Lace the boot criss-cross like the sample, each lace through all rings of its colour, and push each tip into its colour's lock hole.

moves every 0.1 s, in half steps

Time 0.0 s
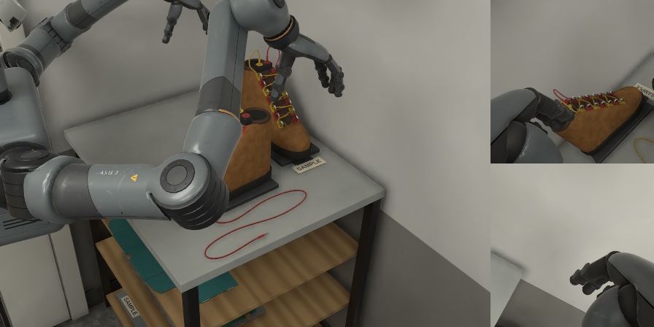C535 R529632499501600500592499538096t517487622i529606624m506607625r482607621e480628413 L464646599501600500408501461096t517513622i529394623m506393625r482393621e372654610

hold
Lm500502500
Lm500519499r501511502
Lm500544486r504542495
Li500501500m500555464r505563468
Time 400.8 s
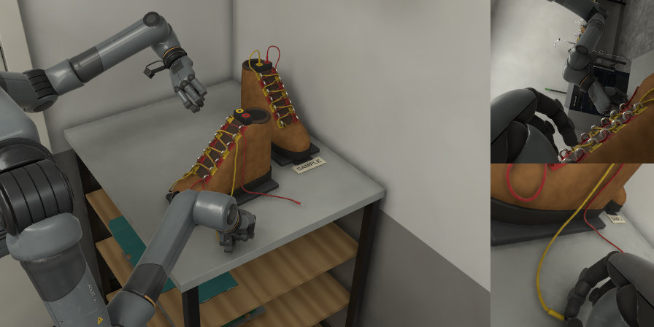C535 R494736498501600500545499589000t516537608i524553610m506544566r487542559e437704402 L473683571564573475503531595006t517469608i525438609m506456574r487459567e370671568

R500482500t501492500i501510499m500500505r500499504
R504470501497506497500t501494500m500500506r500499505
R511462503491514490500i500505500m500500506r500499505 L500500498
R524468506483524481500t500499500m500500504r500499504 L501502494500500502500
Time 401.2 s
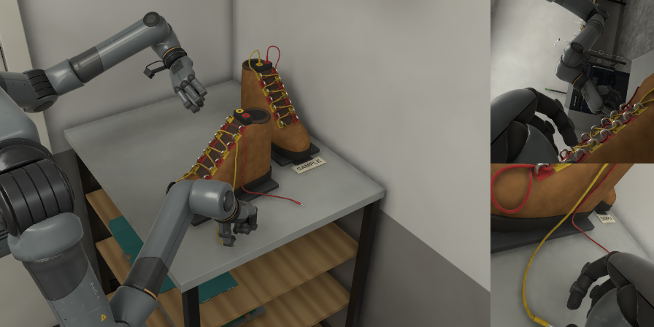C535 R496729499506600496552501586006t517530608i525562609m506544573r487541565e439704404 L473683570564573475502531595006t517469608i525438609m506456574r487459567e369671568

R538474511475536475500 L500504482502502508500
R551476514467544475500 L501506452505506519500
R565474513465544482500m500500501 L504512423508510531500
R580470507468538504500 L510518397509510539500
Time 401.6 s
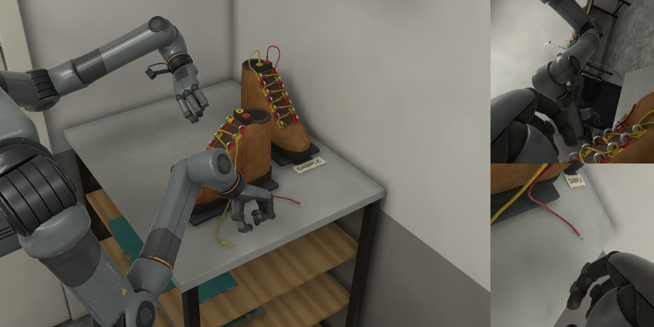C535 R509723501514594469576510564007t517530607i525562609m506544575r487540567e446703419 L473686558549584475502527596006t517469608i525438609m506456574r487459567e372670567

R589468501476528527500 L514524381510508541500
R587468493490512544500 L522532379509506537500e548494486
R580470483506494552500 L529540384508502533500
R573472472524478546500 L536546386509496527500
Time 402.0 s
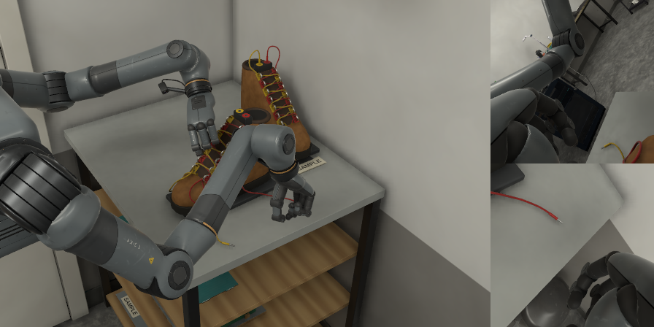C535 R526716498481592465570538560006t517530607i525562609m506544575r487540567e462693436 L478694532523595481498520598006t517469608i525438609m506456574r487459567e382670564

R567472463536470528500 L539550390507492521500
R557474455542466504500 L538560396509486518500
R548476453543466481500 L536570405511480518500
R533482459538472470500 L531582414513474518500
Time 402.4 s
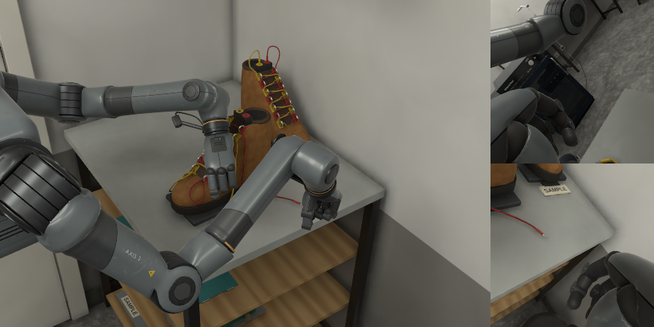C535 R539711490488599489551516584006t517530607i525562609m506544575r487540567e466692428 L486709510509599490483512598006t517469608i525438609m506456574r487459567e393672555

R522488470530480472500 L525588426514474517500
R512494483516488482500 L518584448514478513500
R506498492506496490500 L513572468511482510500
L505556486507490504500
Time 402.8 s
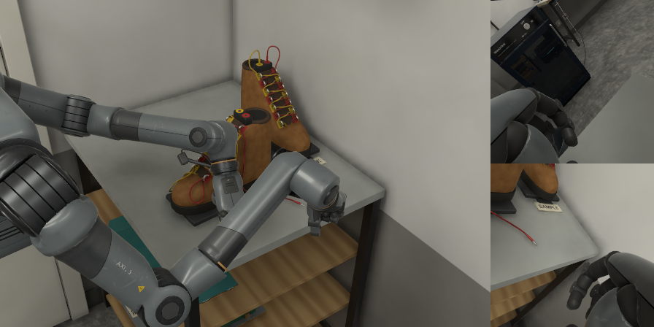C535 R542710486501600500545500589006t517530607i525562609m506544575r487540567e462695421 L490726500499600500468500595006t517469608i525438609m506456574r487459567e399676546

R500500502500500500500 L500538498
L499522502
R498500500 L500510500
L500504500
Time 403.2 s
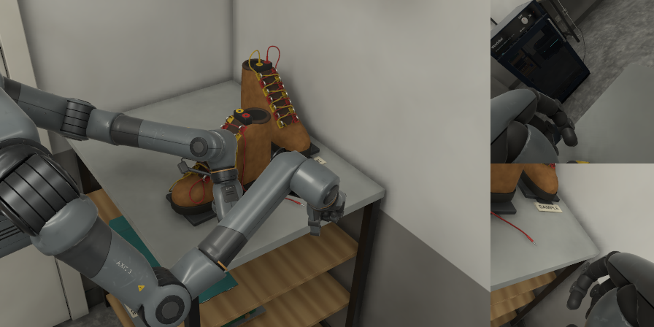C535 R541710487500600500545500589006t517530607i525562609m506544575r487540567e462695421 L490730500500600500468500595006t517469608i525438609m506456574r487459567e399678544

hold
hold
hold
L500504500500504500500
L499516502498510500500
